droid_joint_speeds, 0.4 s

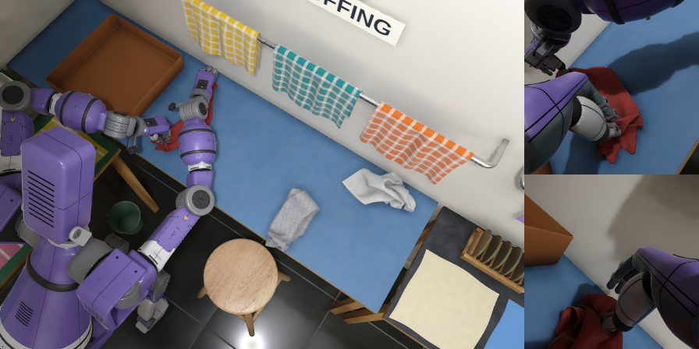R joints 112 3 -61 53 33 -40 29, 798 81 824, 43 19 -88, 80 36 47, 40, tips 15 19 124, 21 74 125, 4 75 125, -12 75 122. L joints 142 45 -104 120 64 -59 60, 544 76 798, 1 0 -100, -92 40 -1, 0, tips 15 -39 125, 21 -53 126, 2 -49 125, -12 -47 121. Torso joints 215. Base. Camera 209 -551 2126, 30 19 -93, 57 -82 1

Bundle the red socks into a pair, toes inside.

[0.08, 0.02, 0.04, 0.03, 0.14, -0.10, -0.09, 0.58, 0.000, 0.000, 0.000, 0.000, 0.000, 0.000, 0.000, 0.000, 0.000, 0.000, 0.000, 0.000, 0.00, 0.00, 0.00, 0.00, 0.00, 0.00, 0.00, 1.00, 0.000, 0.000, 0.000, 0.000, 0.000, 0.000, 0.000, 0.000, 0.000, 0.000, 0.000, 0.000, 0.000, 0.000, 0.000, 0.000]
